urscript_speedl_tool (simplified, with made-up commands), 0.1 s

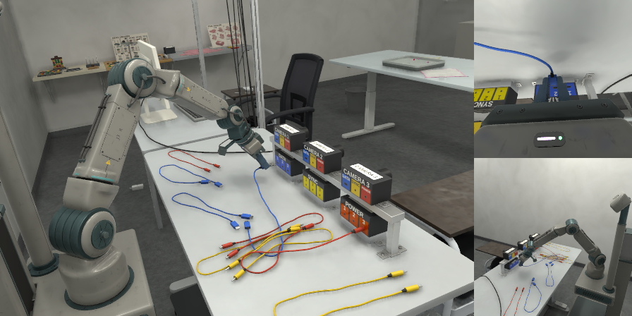R 47 542 1173, 46 87 18, -38 0 92, 15. Base. Camera 609, -4 40 92, 100 9 0

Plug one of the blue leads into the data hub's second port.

speedl(in_tool([-0.056, 0.005, 0.085, 0.03, 0.01, 0.00]), a=5)
rq_move(255)
set_base([0.000, 0.000, 0.00])
